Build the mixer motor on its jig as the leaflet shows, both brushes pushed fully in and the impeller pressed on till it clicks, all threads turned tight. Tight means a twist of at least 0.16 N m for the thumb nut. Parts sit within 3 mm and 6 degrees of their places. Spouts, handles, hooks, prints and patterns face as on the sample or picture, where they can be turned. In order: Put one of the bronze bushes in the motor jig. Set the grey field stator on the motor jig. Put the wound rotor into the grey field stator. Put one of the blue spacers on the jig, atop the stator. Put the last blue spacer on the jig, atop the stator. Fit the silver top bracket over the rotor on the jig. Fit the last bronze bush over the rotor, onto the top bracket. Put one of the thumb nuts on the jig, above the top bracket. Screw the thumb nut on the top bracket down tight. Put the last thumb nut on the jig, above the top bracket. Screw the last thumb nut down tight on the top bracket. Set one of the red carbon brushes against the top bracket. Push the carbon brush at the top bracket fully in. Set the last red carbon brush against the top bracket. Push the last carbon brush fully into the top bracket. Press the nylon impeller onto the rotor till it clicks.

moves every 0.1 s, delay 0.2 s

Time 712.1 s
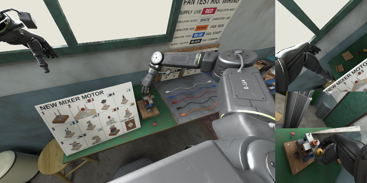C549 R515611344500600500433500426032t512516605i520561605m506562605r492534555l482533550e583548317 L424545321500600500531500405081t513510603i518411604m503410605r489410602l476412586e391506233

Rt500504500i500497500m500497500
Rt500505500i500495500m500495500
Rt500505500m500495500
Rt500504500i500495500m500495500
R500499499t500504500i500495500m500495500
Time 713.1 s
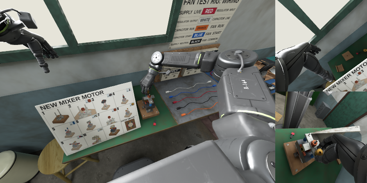C549 R515611344500600500433500426019t513523604i520554605m505555605r492534555l482533550e583548317 L424545321500600500531500405081t513510603i518411604m503410605r489410602l476412586e391506233

Ri499491497m500491497l501500498
Rr500500498
Rr500500498l500500498
hold
R500499499500502500500r500500498l500500498
R500499499500509500500
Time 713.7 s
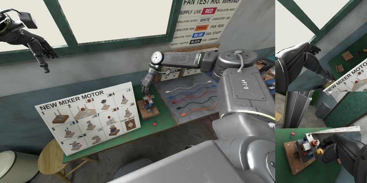C549 R515611344500600500433500426018t513524604i521554605m505555605r492534551l482533546e583548317 L424545321500600500531500405081t513510603i518411604m503410605r489410602l476412586e391506233

R500499499500518500500r500500498l500501498
R500499499501524500500e516497491
R500498499501527500500
R500498499500527501500t503518494r500501499l500501499
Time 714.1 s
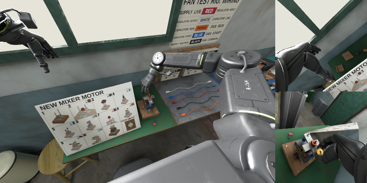C549 R515611344500600500422500437018t512524604i521554605m505555605r492534549l482534544e586547315 L424545321500600500531500405081t513510603i518411604m503410605r489410602l476412586e391506233

R500499499500528501500e515495490
R500499500500528501500t506520493i497491497m499488495
R500498500500528500500t508522492i497490497m499487495r500501499l500501499
R499498500500528500500t509524491i497489496m499486494
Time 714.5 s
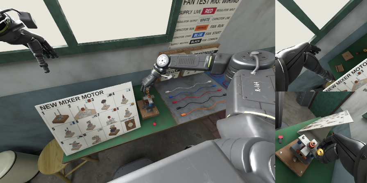C549 R515611344500600500407500464017t508525603i521553605m506556605r492534548l482535543e592546311 L423545321500600500531500405081t513510603i518411604m503410605r489410602l476412586e391506233

R499498500500526501500
R500499500501522501500t510524491r499501499
R500498501501516501500
R500498501500512500500
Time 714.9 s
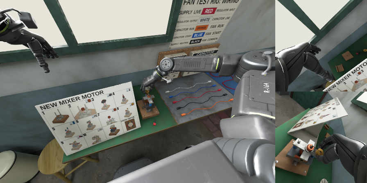C549 R515611344500600500400500492016t508525604i520552605m506555605r492535547l482535543e596544308 L423545321500600500531500405081t513510603i518411604m503410605r489410602l476412586e391506234

R500498501500511500500t512525490e504501497
R500500499500500500500e499501501
hold
hold
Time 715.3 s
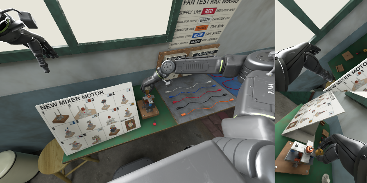C549 R515611344499600500400499501016t508525604i520552605m506555605r491536547l482535542e597544307 L423545321500600500531500405081t513510603i518411604m503410605r489410602l476412586e391506234

Rt513525490m498485493
hold
R500499500t512523491i498490497m499487494
R500498500t506511497i499496499m501494498
R500497500t500499500i500501500m501500500
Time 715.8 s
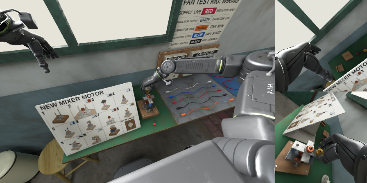C549 R515611344499600500400499499017t508525604i521553605m506556605r491536547l482535542e597544307 L423545321500600500531500405081t513510603i518411604m503410605r489410602l476412586e391506233

R500495500m500501500
R500494499t500498500i500502500m500501500
R500493499t501498500i500502500m500502500
R500493499t500497500i500503500m500504500
R500495499500492500500t502494500i499506500m500505500r500499503l500499503
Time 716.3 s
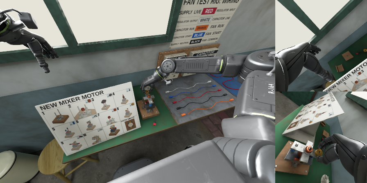C549 R515610344499600500400499499022t508522604i521556605m506557605r491536547l482535542e597544307 L424545321500600500531500405081t513510603i518411604m503410605r489410602l476412586e391506233

R500497499500480500500t503495500m500503500
R500499498500471500500r500499506l501498505
R500499499500466500500t502499500r500499503l500499502e481506515
R500499499500464500500l501498503
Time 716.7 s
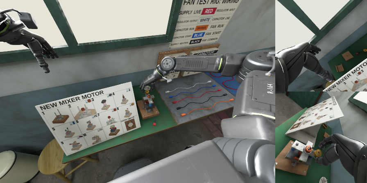C549 R515608344500600500402500482032t511517604i520561605m506562605r491535550l482534546e595545309 L423545321500600500531500405081t513510603i518411604m503410605r489410602l476412586e391506233

R499499499500463500500t501500501r500500502l501499502
R499499498500464500500
R499499498500464500500l500500501e473502516
R500500499500472500500r500500502l500500501
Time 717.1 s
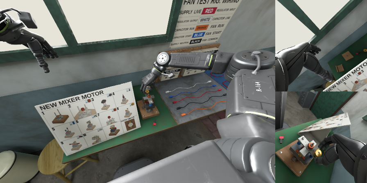C549 R515608344499600500417500445033t512517605i520562605m506562605r491534554l482532549e589547313 L424545321500600500531500405081t513510603i518411604m503410605r489410602l476412586e391505233

R500499499500483500500
hold
hold
hold
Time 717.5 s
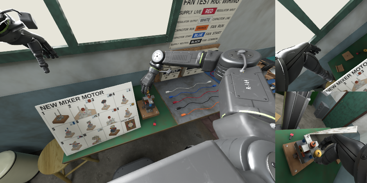C549 R515608343499600500433499426032t512517605i520562605m506562605r491534555l482532550e583547316 L424546321500600500531500405081t513510603i518411604m503410605r489410602l476412586e391506233

hold
R500502500
R500505501
R500507501
R501507501
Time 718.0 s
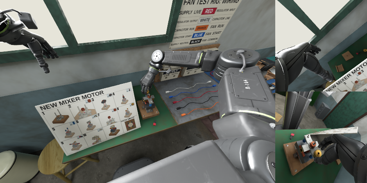C549 R515609344499600500433499426032t512517605i520562605m506562605r491534555l482532550e583547317 L424545321500600500531500405081t513510603i518411604m503410605r489410602l476412586e391506233

hold
hold
hold
Rt501504500i500498500m500497500
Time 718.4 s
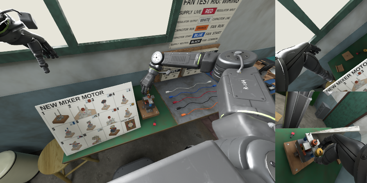C549 R515611344499600500433499426032t512517605i520562605m506562605r491534555l482532550e583548317 L424545321500600500531500405081t513510603i518411604m503410605r489410602l476412586e391506233

Rt501506500i500496500m500495500
Rt500506500i500496500m500495500
Rt500506500i500496500m500494500
Rt500505499i500496500m500499499
Rt500505499i500496500m500500499
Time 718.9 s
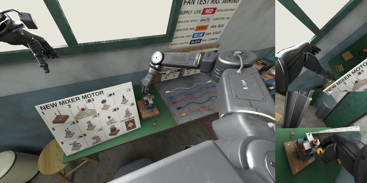C549 R515611344499600500433499426022t513523605i520558605m506557606r491534555l482532550e583548317 L424545321500600500531500405081t513510603i518411604m503410605r489410602l476412586e391506233

Rt500506498i500498499m500496498
Rt501515495i499494498m499490497r500500498l500501499
Rt502520493i498491497m499488496l501500498
Rr500500498
Rr500500498l501501498
Rr500500498l501500498
R500499499501501500500r500500498
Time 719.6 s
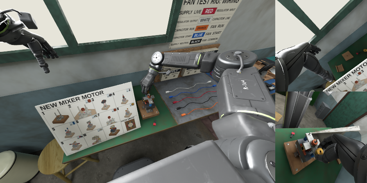C549 R515611344499600500433499426018t513526604i519556605m505556605r491534553l483533547e583548317 L424545321500600500531500405081t513510603i518411604m503410605r489410602l476412586e391506233

R500499499500509500500r500500498l500500498
R500499499500517500500
R500499499500524500500r500500498l500500498
R500499499500525500500t503520493i499491497m500489496r500500498l500501498e515496491
R499499499500522500500t504522491i499490497m500488495r500501498
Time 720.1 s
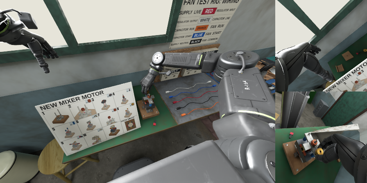C549 R516611344500600500425500434017t511526604i520556605m505556605r492534550l482533545e586548315 L424545321500600500531500405081t513510603i518411604m503410605r489410602l476412586e391506233

R499499500500517501500t506525490i498489497m499486495r500501498
R499499500500512501500t508526489i498489497m499485494l500501499
R499499500501510500500r500501499
R499500499500500500500t510526489i498489496
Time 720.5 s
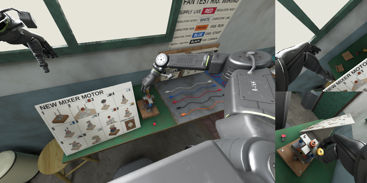C549 R515611344500600500412499453016t508526604i520554605m505556605r492535548l482534543e590547313 L423545321500600500531500405081t513510603i518411604m503410605r489410602l476412586e391505234

hold
hold
Rt511527489r500501499
hold
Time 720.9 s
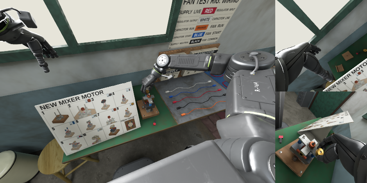C549 R515611344499600499411499454016t508526604i521554604m506556605r492535547l482535543e590547313 L423545321500600500531500405081t513510603i518411604m503410605r489410602l476412586e391505233

Rt511525490i498491497m499486494
R500498500t505512497i499496499m499494498
R500497500t499500500i500501500m499500500r500499501
R500495499t500499500m500501500
R500494499t500498500i500501500m500501500
R500493499t501498500i500502500m500502500
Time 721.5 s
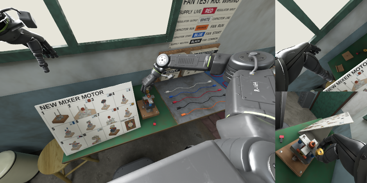C549 R516610344499600499411499454019t508525604i521555605m506557606r492536547l482535543e590547313 L424545321500600500531500405081t513510603i518411604m503410605r489410602l476412586e391505233

R500494499t500497500i500503500m500504500
R500495499500496500500t502493500i499507500m500505500r500500502l500500502
R500497499500491500500t503494500i499506500m500502499r500499505l500499502
R500498499500487500500t504496500i499502500r500500504l500498505
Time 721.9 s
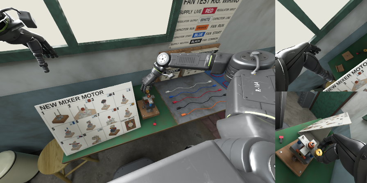C549 R516609344499600500411499454025t508522604i521558605m506560606r492535548l482535543e590546312 L424545321500600500531500405081t513510603i518411604m503410605r489410602l476412586e391505233

R500499499500485500500r500500502l500499503
R500500499500485500500r500500502
R500500498500485500500l501500501e486499508
R500499499500485500500
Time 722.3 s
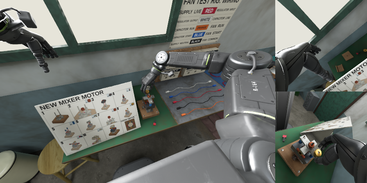C549 R516608344499600499419499442032t512517604i520562605m506561605r492535552l482533547e587547314 L424545321500600500531500405081t513510603i518411604m503410605r489410602l476412586e391505233

R500499499500484500500r500499502l501499502
R500499499501488500500r500500502
hold
R500499499500497500500r500500501l500500501
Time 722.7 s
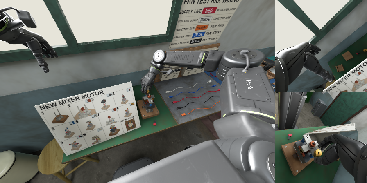C549 R516608344499600499430499429032t512517604i520561605m506561605r492534554l482533549e584547316 L424545321500600500531500405081t513510603i518411604m503410605r489410602l476412586e391505233

hold
hold
hold
R500502498
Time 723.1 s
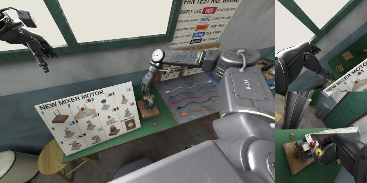C549 R516608344499600499433499426032t512517604i520561605m506561605r492534555l482532550e583547317 L424545321500600500531500405081t513510603i518411604m503410605r489410602l476412586e391505233

R500504498
R499506499
R499506499
hold
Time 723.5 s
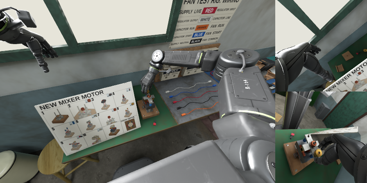C549 R515609344499600499433499426032t512517604i520561605m506561605r492534555l482532550e583547317 L424545321500600500531500405081t513510603i518411604m503410605r489410602l476412586e391505233

R500502499
hold
Rt500503500i500498500m499498500
Rt500505500i500496500m499496500
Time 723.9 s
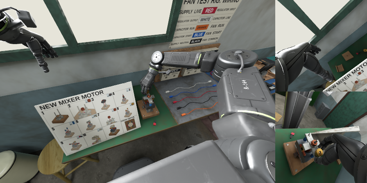C549 R515610344499600499433499426032t512517604i520561605m506561605r492534555l482532550e583548317 L424545321500600500531500405081t513510603i518411604m503410605r489410602l476412586e391505233

hold
Rt500504500i500496500m500496500
Rt500504500i500496500m500496500
Rt500504500i500496500m500496500
Rt500499500i500496500m500501500
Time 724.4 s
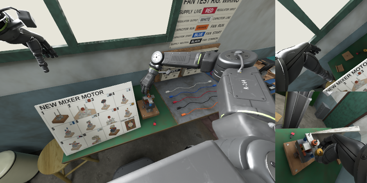C549 R515610344499600499433499426022t512522604i520557605m505557605r492534555l482532550e583548317 L424545321500600500531500405081t513510603i518411604m503410605r489410602l476412586e391505233

Rt501505498i499498499m500498499
Rt502517495i499494498m500493497r500500498l500501499
Rt503526490i498490496m500488495l500500498
Rt502520494i499491498m500491497r500500497l501500498
Rt502519493i498490497l501500498
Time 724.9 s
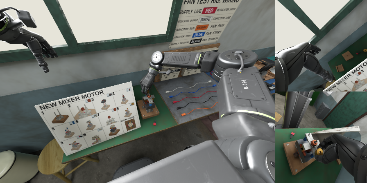C549 R515610344499600499433499426017t513525604i520555605m505555604r492534554l482533549e583548317 L424545321500600500531500405081t513510603i518411604m503410605r489410602l476412586e391505233

Rt502520493m500491497r499500498l501500498
Rr499500498l500500498
R500499499500501500500t502521492m500490496r500500498l500500498
R500499499500508500500t502522492i499489497r500500498l500500498
R500499499500517500500r500500498
R500499498500524500500t502523491i498489496r500500498l500501498
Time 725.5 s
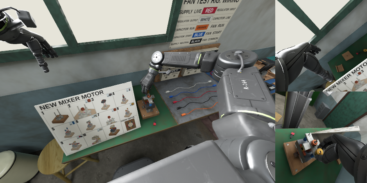C549 R515610344499600499432499426017t513525604i520555605m505555605r492534551l483533546e583548317 L424545321500600500531500405081t513510603i518411604m503410605r489410602l476412586e391505233

R500499499500527500500m499489495r500501498e517496490
R500499499500527500500t504524491m499488495
R500499500500528500500t507526489i498488496m499487494l500501499
R499499500500528500500t509526489m499486494r500501499
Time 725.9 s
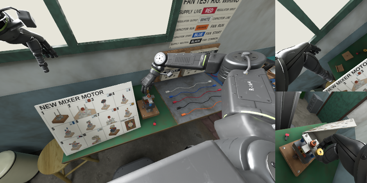C549 R515610344499600499416499446017t509525604i520553605m506555605r492534548l482534543e589547313 L424545321500600500531500405081t513510603i518411604m503410605r489410602l476412586e391505233

R499499500500527500500
R499499501500522500500t512526489l500501500
R499499501501517500500e507494494
R500500500500498500500t514527488m498485493r499501500
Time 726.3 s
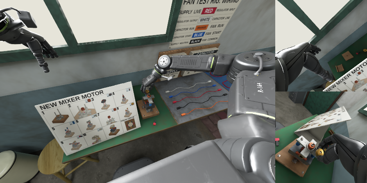C549 R515611344500600499404500473015t506526603i521552604m506556605r492535547l482535543e594546310 L423545321500600500531500405081t513510603i518411604m503410605r489410602l476412586e391505234

hold
Rt516527488
hold
hold
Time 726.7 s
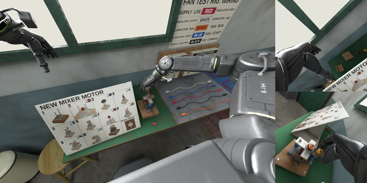C549 R515611344500600499403499475015t506526603i521552604m504555605r491536547l482535543e594546310 L423545321500600500531500405081t513510603i518411604m503410605r489410602l476412586e391506234

R499498499t512521492i498491497m501489496
R499496499t504507498i499497499m501496499
R499495499t499499500i499500500m500501500
R500493499t500499500i499501500m499501500
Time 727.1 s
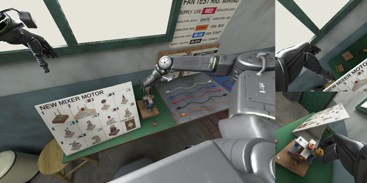C549 R515611344500600499404499473017t508525604i522553605m505556605r491536547l482535543e593546310 L423545321500600500531500405081t513510603i518411604m503410605r489410602l476412586e391505233

R500492499t500499500i500502500m499502500
R500492499t501499500i500502500m500502500
R500489499t501494500i500505500m500506500r500499501l500499501
R500485499t503496500i499503500m501502500r500500501
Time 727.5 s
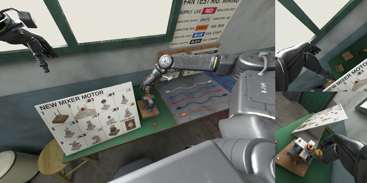C549 R515609344500600499403499474021t507523604i521555605m504558605r491536547l482535543e594546310 L424545321500600500531500405081t513510603i518411604m503410605r489410602l476412586e391505233

R499478500t503493500i499506500m501505500r500500503l500498504
R497475501500499499500t504496500i499505500m501502500r500499503l500499503
R489480508501498499500t503497501
R480490515502497498500m500501500r501498503l501499503
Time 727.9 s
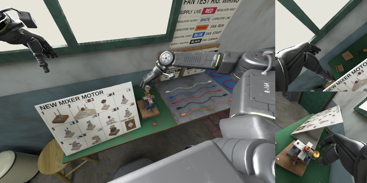C549 R515603344500600499403500474034t510516604i520562605m505563605r491535550l481533546e594544309 L424545321500600500531500405081t513510603i518411604m503410605r489410602l476412586e391505233

R471504521503497498500r500498503
R464515523504496498500r500499503e458502524
R459526518505494499500l500500501e455508524
R456534510506492500500l500500501e454511522
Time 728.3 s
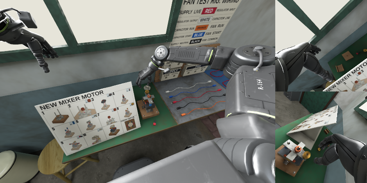C549 R507602350502600501405502470036t512515605i520563605m505564605r492533554l482532549e585543315 L424545321500600500531500405081t513510603i518411604m503410605r489410602l476412586e391505233

R452539505507491501500r500501501
R449541503507490503500
R447543503508488504500
R448546503508486506500
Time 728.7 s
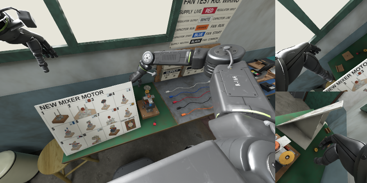C549 R492613354501600508408504462036t512515605i520563605m505564605r492534555l482532550e570547322 L424545321500600500531500405081t513510603i518411604m503410605r489410602l476412586e391505233

R456548503508486507500
R466549501507486508500e465541502
R479542500505490506500
R489531499504494504500
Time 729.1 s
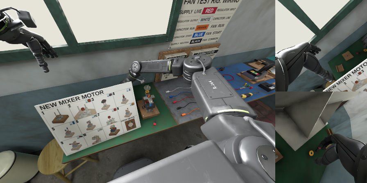C549 R477629356493599515415502448036t512515605i520563605m505564605r492534555l482532550e556560325 L424545321500600500531500405081t513510603i518411604m503410605r489410602l476412586e392505233

R496518499502497502500
hold
R501503499
hold
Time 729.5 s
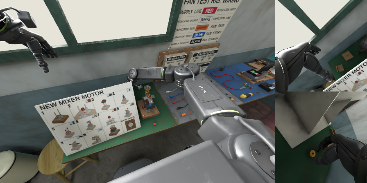C549 R474637356489598517418500443036t512515605i520563605m505564605r492534555l482532550e552566324 L424545321500600500531500405081t513510603i518411604m503410605r489410602l476412586e391505233

hold
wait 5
R502504499501500501500
R502510499
R502516499
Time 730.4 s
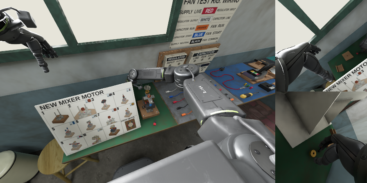C549 R474637356489598517418500443036t512515605i520563605m505564605r492534555l482532550e553566324 L424545321500600500531500405081t513510603i518411604m503410605r489410602l476412586e391505233

R501518500t500504500i500498500m500497500
R501517499t500506500i500495500m500495500
R500513499
R500508498t500505500i500496500m500495500
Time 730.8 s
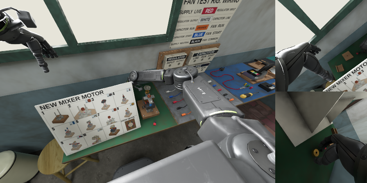C549 R474642356488598518418500443033t512517605i520562605m505562605r492534555l482532550e552570323 L424545321500600500531500405081t513510603i518411604m503410605r489410602l476412586e391505233

Rt500505500i500496500m500495500
R501501499t500505500i500496500m500495500
Rt500505500i500496500m500495500
Rt501503499i500499500m500499500
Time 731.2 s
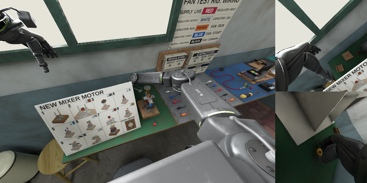C549 R474645356488598518418500443021t512523605i520557605m505556605r492534555l482532550e551572323 L424545321500600500531500405081t513510603i518411604m503410605r489410602l476412586e391505233

Rt501507497i499498499m500497498r500500499l500501499
Rt502512496i499495498m500495497r500500497l501500498
Rt501513496
Rt501511497l501501498
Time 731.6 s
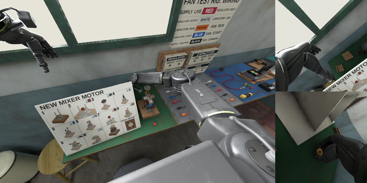C549 R474645356488598518418500443019t513524604i520556605m505555605r492534554l482533549e551572323 L424545321500600500531500405081t513510603i518411604m503410605r489410602l476412586e391505233

Rr500500498l501500498
Rr500500498
Rr500500498l500500498
R501496499
R501490499r500500498l500500498
R503480502e504487502
